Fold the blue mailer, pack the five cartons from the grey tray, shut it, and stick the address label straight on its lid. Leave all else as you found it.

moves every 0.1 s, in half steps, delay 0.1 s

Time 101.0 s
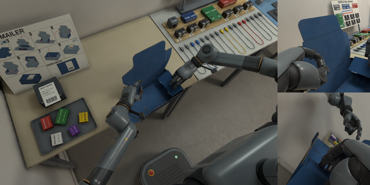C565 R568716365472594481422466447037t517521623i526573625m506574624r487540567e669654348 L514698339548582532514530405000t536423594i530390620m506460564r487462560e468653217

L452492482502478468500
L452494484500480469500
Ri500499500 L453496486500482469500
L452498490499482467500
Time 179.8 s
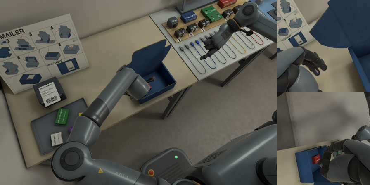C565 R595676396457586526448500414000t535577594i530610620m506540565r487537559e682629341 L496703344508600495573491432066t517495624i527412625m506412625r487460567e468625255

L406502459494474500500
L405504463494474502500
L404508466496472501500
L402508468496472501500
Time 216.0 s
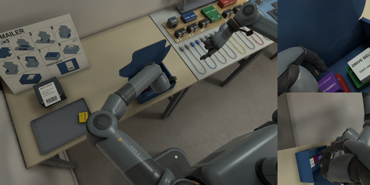C565 R595676396457586526448500414000t535577594i530610620m506540565r487537559e682629341 L525718366499600500552500415056t517490624i527417624m506417624r487460566e483638283

L493448496500498500500
L467466476499486498500
L436484455499472498500
L423494444499466498500
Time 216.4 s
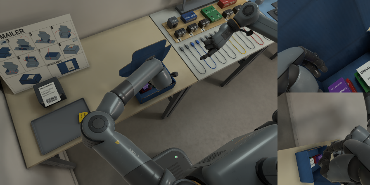C565 R595676396457586526448500414000t535577594i530610620m506540565r487537559e682629341 L522708364500600500556500417056t517490624i527417624m506417624r487460566e480633279

L420496443500464500500
L420500443498464501500
L421500445498466499500
L421500445498466499500
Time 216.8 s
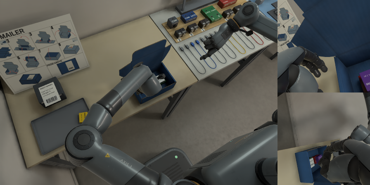C565 R595676396457586526448500414000t535577594i530610620m506540565r487537559e682629341 L505707352501600501576500435056t517490624i527417624m506417624r487460566e473630268

L419500445498466501500
L417502446498466501500
L417502446498464501500
L420500447498464501500
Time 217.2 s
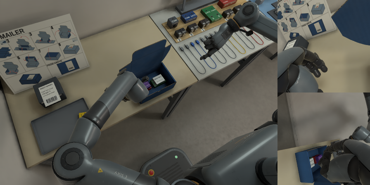C565 R595676396457586526448500414000t535577594i530610620m506540565r487537559e682629341 L487707340502600500590498456056t517490624i527417624m506417624r487460566e468628256

L420502449499466502500
L418502449499466502500
L418502449498464501500
L420500449498464501500
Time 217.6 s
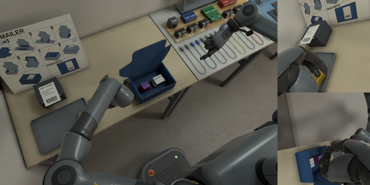C565 R595676396457586526448500414000t535577594i530610620m506540565r487537559e682629341 L470708328501600500598499481056t517490624i527417624m506417624r487460566e466627246

L421500451499466502500
L421500453499466502500
L426500456499468502500
L453500473501480502500
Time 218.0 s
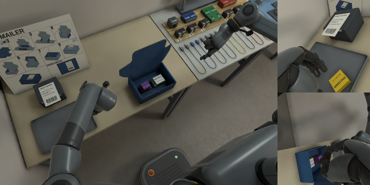C565 R595676396457586526448500414000t535577594i530610620m506540565r487537559e682629341 L452708318501600500600499508056t517490624i527417624m506417624r487460566e465626238

hold
L500498500
Le501492504
hold
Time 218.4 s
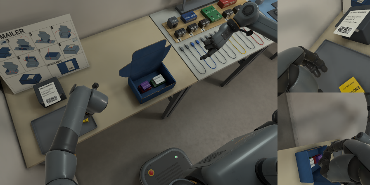C565 R595676396457586526448500414000t535577594i530610620m506540565r487537559e682629341 L446708314500600500599500517056t517490624i527417624m506417624r487460566e465626236

hold
L496540518500498500500
L495576535500496500500t500495500i500502500m500502500
L497584528t500498500i500501500m500501500
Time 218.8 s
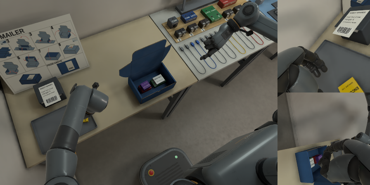C565 R595675396457586526448500414000t535577594i530610620m506540565r487537559e682629341 L446711315500600500599500517056t517490624i527417624m506417624r487460566e465626239

L499570511t500496500i500503500m500502500
L500550500t499501500i500500501m500501500
L501534496m500500501
L501518498i500499500m500499500
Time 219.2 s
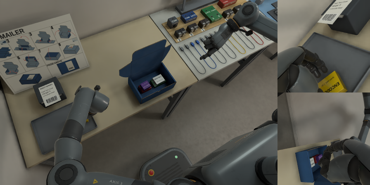C565 R595676396457586526448500414000t535577594i530610620m506540565r487537559e682629341 L445726319500600499598500518051t517487624i527419625m506419624r487460566e465634247

Lt500501500
hold
hold
hold
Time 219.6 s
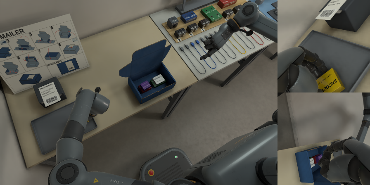C565 R595676396457586526448500414000t535577594i530610620m506540565r487537559e682629341 L445728319500600500598500518053t517488624i527419625m506418625r487460566e466636247

hold
Lt500494500i499506500m500506500
Lt500489500i499511500m500511500
Lt500488500i499512500m500512500
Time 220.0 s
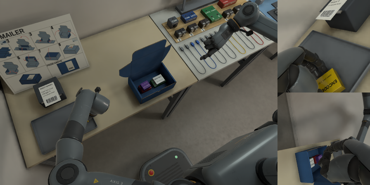C565 R595676396457586526448500414000t535577594i530610620m506540565r487537559e682629341 L445728319500600500598500518051t517487624i527420625m506419625r487460566e466636247

Lt500489500i499512500m500512500
Lt501497499i500501499m500501499
Lt502488498i500503499m500502498r500499498
Lt502480495i500506498m500505497r500500497
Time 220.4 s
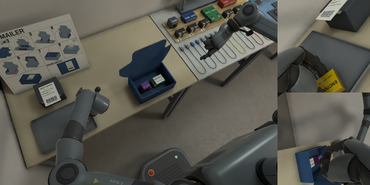C565 R595676396457586526448500414000t535577594i530610620m506540565r487537559e682629341 L445728319500600500598500518038t516483624i526428625m506428626r487460566e466636247

Li499508498m500507498r500500497
Lt501481495i499512497m500510497r500500497
Lt501482496m500511497r500500497
Li499511498r500500497
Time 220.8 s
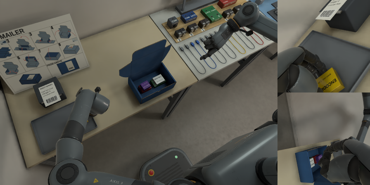C565 R595676396457586526448500414000t535577594i530610620m506540565r487537559e682629341 L445728319500600500598500518037t516480623i526427625m506427625r487460563e466636247

Lt502481496r500500497
hold
Lr500499498
L500492500
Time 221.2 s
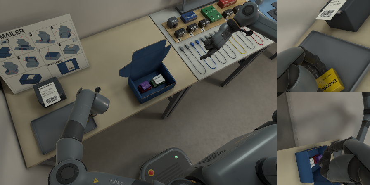C565 R595676396457586526448500414000t535577594i530610620m506540565r487537559e682629341 L445728319500600500598500518036t516480623i526427625m506427624r487459559e466636247

L500480500
L500458500r500499498
L500436500
L500440500
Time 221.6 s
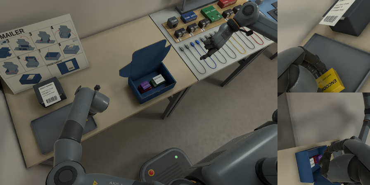C565 R595676396457586526448500414000t535577594i530610620m506540565r487537559e682629341 L445722319500600500598500518036t516480623i526427625m506427624r487458557e465633246

L502468499
hold
hold
hold
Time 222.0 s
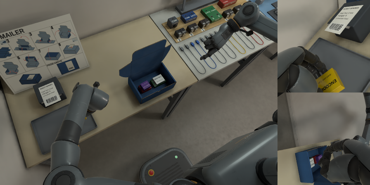C565 R595676396457586526448500414000t535577594i530610620m506540565r487537559e682629341 L446716319500600500598500518036t516480623i526427625m506427624r486458556e465630243

L499500498
L505496503498502501500
L535486522494514502500
L567474542490526501500
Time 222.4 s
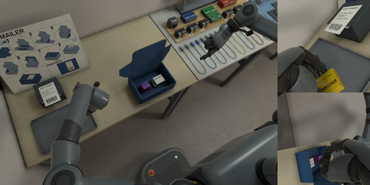C565 R595676396457586526448500414000t535577594i530610620m506540565r487537559e682629341 L446715320500600499599500516036t516480623i526427625m506427624r486458556e465630244

L584470550487532499500
L586470551489532499500
L588472549489532499500
L589476545489532499500
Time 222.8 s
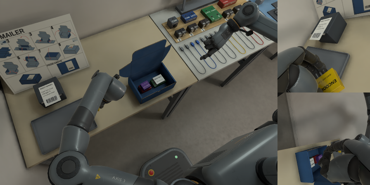C565 R595676396457586526448500414000t535577594i530610620m506540565r487537559e682629341 L464709330499600491600501493036t516480623i526427625m506427624r486458556e467629252

L589480545493532498500
L591484546493532496500
L593488546495534495500
L592490544497534495500
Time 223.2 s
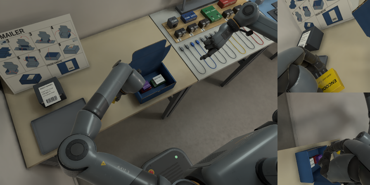C565 R595676396457586526448500414000t535577594i530610620m506540565r487537559e682629341 L484705340497599484595498469036t516480623i526427625m506427624r486458556e470628263

L592494542497532495500
L590496542498532494500
L590498544500532494500
L589500547502532493500
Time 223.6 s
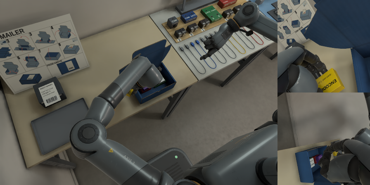C565 R595676396457586526448500414000t535577594i530610620m506540565r487537559e682629341 L504704350497599483584494446036t516480623i526427625m506427624r486458556e476629273

L590502548505530495500
L588502549507530494500
L584504552511530493500
L581506555512530493500
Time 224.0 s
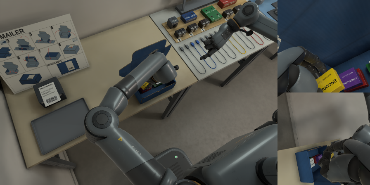C565 R595676396457586526448500414000t535577594i530610620m506540565r487537559e682629341 L523704360497599487569492428036t516480623i526427625m506427624r486458556e483631283

L578506560513530494500
L572510561515528496500
L555536550514522496500
L533562531510514497500
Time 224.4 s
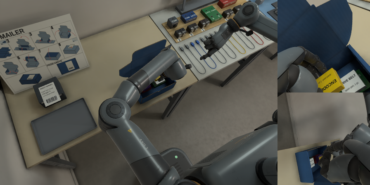C565 R595676396457586526448500414000t535577594i530610620m506540565r487537559e682629341 L540707374499600497552498415036t516480623i526427625m506427624r486458556e492634291

L514560513506506498500
L501542504
L498528499
L498518499t503481496r500499500
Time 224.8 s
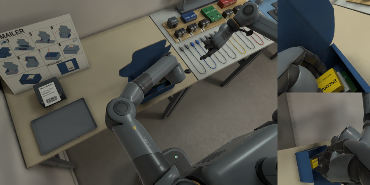C565 R595676396457586526448500414000t535577594i530610620m506540565r487537559e682629341 L543718377499600499548500412036t516480623i526427625m506427624r486458556e496640294

hold
L500502500
hold
hold
Rt500498503
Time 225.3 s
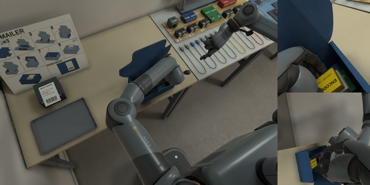C565 R595676396457586526448500414000t535577594i530610620m506540565r487537559e682629341 L543719377499600500548500412036t517480623i526427625m506428624r486457556e496641294

Rt499485515i500499501m500499512
Rt493456529i500497502m500510539r500501502
Rt487430526i499494503m500542555r500501504
Rt485430512i500496502m500564542r500502506
Rt488453499i500499501m500554518r500502505
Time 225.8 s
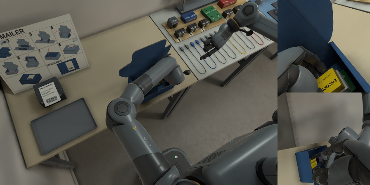C565 R595676396457586526448500414027t529536623i529607622m506551607r487538561e682629341 L543719377499600500548500412036t517480623i526427625m506428624r486457556e496641294

Rt493477496m500529502
Rt497491497
Rt499496499
Rm500501500
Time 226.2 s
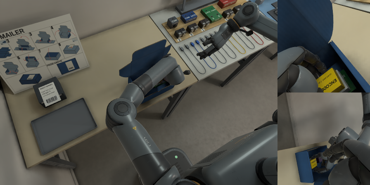C565 R595676396457586526448500414096t517488622i529606623m506606625r487540566e682629341 L543719377499600500548500412036t517480623i526427625m506428624r486457556e496641294

hold
hold
Le503488503
Le511466511
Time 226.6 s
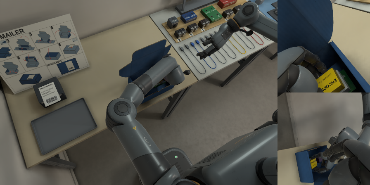C565 R595676396457586526448500414096t517487622i529606623m506607625r487540566e682629341 L543719377499600500548500412036t517480623i526427625m506428624r486457556e496641294

L500500500e514450515
Le521448517
Le525450516
Le519462509
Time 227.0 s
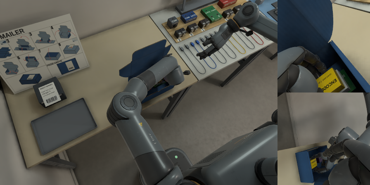C565 R595676396457586526448500414096t517487622i529606623m506607625r487540566e682629341 L543720377499600500548500412036t517480623i526427625m506428624r486457556e500633297

L498500499t501481496
hold
hold
hold
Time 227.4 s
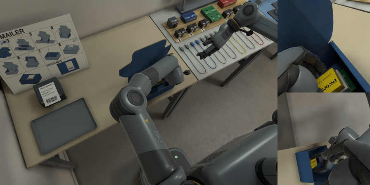C565 R595676396457586526448500414096t517487622i529606623m506607625r487540566e682629341 L543719377500600500548500412036t517480623i526427625m506427624r486457556e502628298

hold
Re499510502
Re501526502
Re499536504
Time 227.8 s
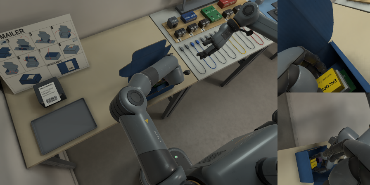C565 R595675396457586526448500414096t517487622i529606623m506607625r487540566e682630341 L543719377500600500548500412036t517480623i526428625m506427624r486457556e502628298

Re499544502 Le500500500
Re497554503
R500502500500500500500e494556502
Re488558503
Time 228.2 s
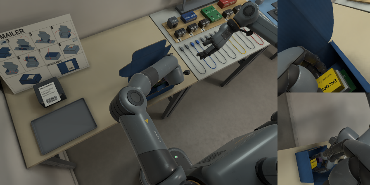C565 R595676396457586526448500414096t517487622i529606623m506607625r487540566e682638342 L543720377500600500548500412036t517480623i526428625m506427624r486457556e502628298

Re486560502
Re482556503
Re476560502
Re471560501
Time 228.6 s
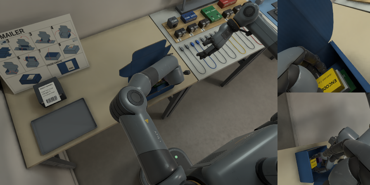C565 R595676396457586526448500414096t517487622i529606623m506607625r487540566e679651342 L543719377500600500548500412036t517480623i526428625m506427624r486457556e502628298

R499500498e473550501
Re482528503
hold
hold
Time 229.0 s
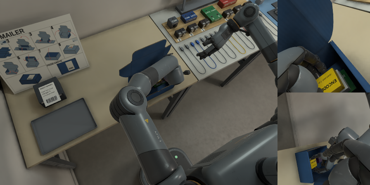C565 R595676396457586526448500414096t517487622i529606623m506607625r487540566e674661342 L543720377499600500548500412036t517480623i526428625m506427624r486457556e502628298

hold
Rt500505502i499490502m500495500 Lt500490499i500505499m500505499
R498500499t500511502i498485502m500489500 L498498501t500499500i500501500m500501500
Rt500511502i499486501m500488500 Lt500501500i500499500m500499500
Rt500511500i499490499m500488500 L500498500t500501500i500498500m500498500
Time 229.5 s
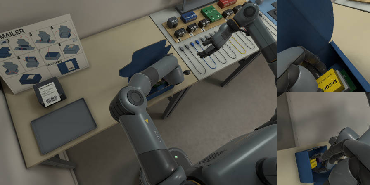C565 R595676396457586526448500414085t517495624i528594625m506599625r487540566e674661342 L543719377499600500548500412039t516482624i526427625m506427625r486457556e502628298

R500500500498500501500t500510500i499491500m500488500 L500492500t500501500i500497500m500498500
Rt500510500i499489500m500488500 L500480500t500502500i500497500m500497500
Rt500511500i499489500m500488500 L500454500t501507500i501492500m500492500r500502504
R499500498t500510500i500496500m500490500 L498430494499498498500t501507500i501492500m500492500r500503506
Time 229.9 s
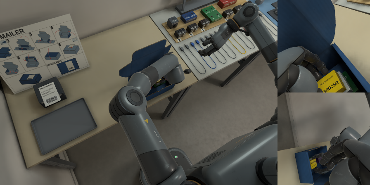C565 R595676396457586526448500414058t517508624i527580625m506583625r487540566e674661342 L543716377499600500548500412045t516484624i526423625m506423625r486457556e502627298

Rt500509500i500496500m500495500 L495426472499488490500r500502507
Rt500501500i500496500 L490434449497478480500r500501506
Rt500510498i499491498m500493498r500500498 L486440442496474476500r500500504
Rt499502500i500500499m500499500r500500501 L484442442493472475500
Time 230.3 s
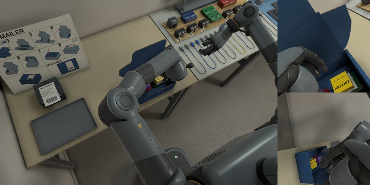C565 R595676396457586526448499414043t517516624i526574625m506576625r487540566e674661342 L542701370509600500557494418058t517490624i527416625m506416625r487460565e495618292

Rt500508499i500498500m500496500r500501500 L486446446491472473500r500500501
Rt500498500i500504501m500502501r500500501 L484448448491474473500r500500501
L483450451489474476500
L481452453487472476500
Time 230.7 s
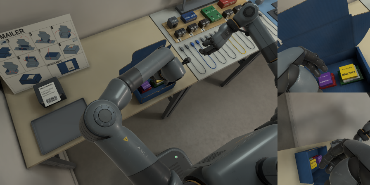C565 R595676396457586526448499414036t517521623i526573625m506573625r487540566e674661342 L539689358528596499570479432058t517490624i527416625m506416625r487460566e485613281

Rm500501500 L480454458487472475500
L479458460485474475500
L478460464483474476500
L475462467484474477500
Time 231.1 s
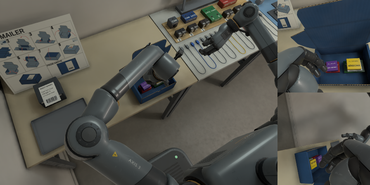C565 R595676396457586526448500414039t517519623i526575625m506575625r487540567e674661342 L536679349546589498576460449058t517491624i527416625m506416625r487460567e478611271

L476464471484474477500
L476468473482474478500
L475468476482474478500
L473470478482474478500
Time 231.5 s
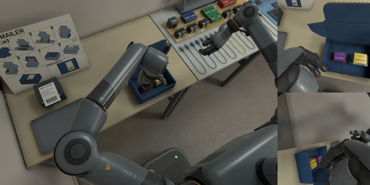C565 R595676396457586526448500414039t517519623i526575625m506575625r487540567e674661342 L531671343560580498576442471058t517491624i527416625m506416625r487460567e473611262

L472474481480476480500
L474476482478476481500
L474476486478476481500
L474480488480476480500
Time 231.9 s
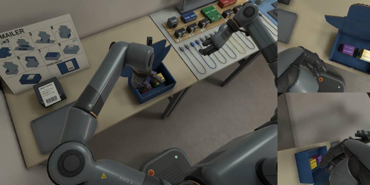C565 R595676396457586526448500414039t517519623i526575625m506575625r487540567e674661342 L526665338572569500569428494058t517491624i527416625m506416625r487460567e471612257

L473482491479474483500e497498488
L473484491477474483500
L474486495477476483500
L474490497477476483500
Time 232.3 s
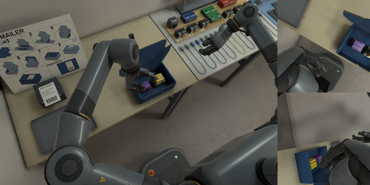C565 R595676396457586526448500414039t517519623i526575625m506575625r487540567e674661342 L520660336581559504557420519058t517491624i527416625m506416625r487460567e470612254

L475490498477476485500
L475492498477474485500
L475494500478474487500
L474496503478474487500
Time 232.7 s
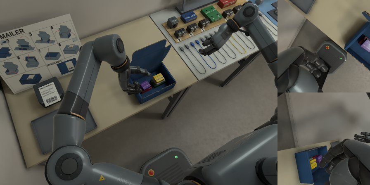C565 R595676396457586526448500414039t517519623i526575625m506575625r487540567e674661342 L514658336586551511542420542058t517491624i527416625m506416625r487460567e470614254

L474498505476474488500
L477500506476474488500
L477500508478474487500
L477502508477474490500
